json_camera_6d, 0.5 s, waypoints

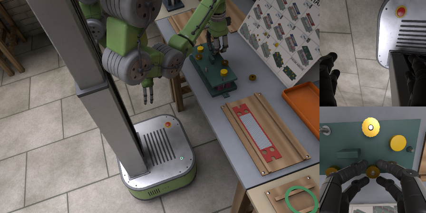R 238 -242 1048, 15 61 78, -28 -73 62, 14, tips 19 -15 147, 18 15 146, -18 14 147, -18 -15 147. L -86 -85 1454, -12 57 81, 30 80 -52, 126, tips 18 74 147, 18 -74 147, -18 -74 147, -18 74 147. Base. Camera 1601, -15 -60 -78
{"right": {"position": [0.238, -0.242, 1.048], "rotation": [-0.949, 0.309, -0.058, -0.277, -0.733, 0.621], "gripper": 0.014, "thumb": [0.019, -0.015, 0.147], "index": [0.018, 0.015, 0.146], "middle": [-0.018, 0.014, 0.147], "ring": [-0.018, -0.015, 0.147]}, "left": {"position": [-0.086, -0.085, 1.454], "rotation": [0.947, -0.178, 0.267, 0.297, 0.804, -0.516], "gripper": 0.126, "thumb": [0.018, 0.074, 0.147], "index": [0.018, -0.074, 0.147], "middle": [-0.018, -0.074, 0.147], "ring": [-0.018, 0.074, 0.147]}, "base": [0.000, 0.000, 0.000]}

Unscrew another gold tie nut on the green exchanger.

{"right": {"position": [0.239, -0.239, 1.051], "rotation": [-0.615, -0.563, 0.552, 0.774, -0.566, 0.285], "gripper": 0.008, "thumb": [0.019, -0.011, 0.147], "index": [0.018, 0.011, 0.146], "middle": [-0.018, 0.010, 0.147], "ring": [-0.018, -0.010, 0.147]}, "left": {"position": [-0.086, -0.085, 1.454], "rotation": [0.947, -0.178, 0.267, 0.297, 0.804, -0.516], "gripper": 0.126, "thumb": [0.018, 0.074, 0.147], "index": [0.018, -0.074, 0.147], "middle": [-0.018, -0.074, 0.147], "ring": [-0.018, 0.074, 0.147]}, "base": [0.000, 0.000, 0.000]}
